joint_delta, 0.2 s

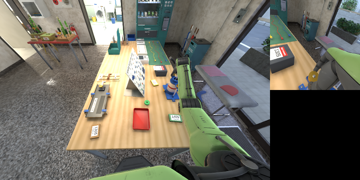R joints 49 25 62 -76 54, 702 -433 164, 27 15 -95, 48 -88 0, 18, tips 15 24 124, 15 70 125, 7 45 63, -10 43 56. Torso joints 719. Base. Head -8 48. Camera 128 -11 653, 66 -9 -74, -14 -99 0

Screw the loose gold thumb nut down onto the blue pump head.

R515493476513488499t500501500i500500500m500500501r500500501 B500500500 E499501
